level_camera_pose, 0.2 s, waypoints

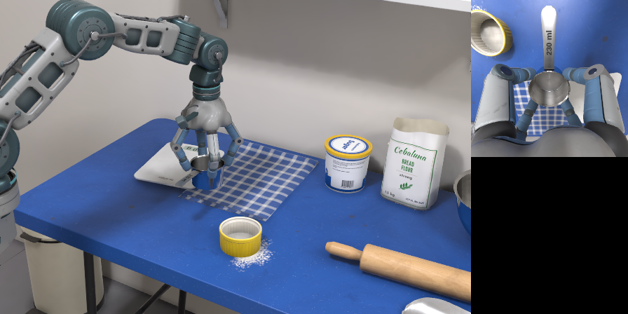R -56 677 1288, 0 100 0, -26 0 97, 73, tips 0 -46 157, 46 0 157, 0 46 157, -46 0 157. Camera 799, 1 46 89, 100 -1 0
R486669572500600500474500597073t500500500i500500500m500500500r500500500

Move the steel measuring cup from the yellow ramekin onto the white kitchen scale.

R480670584500600500475500597058t500508498i487502497m500487497r513502497
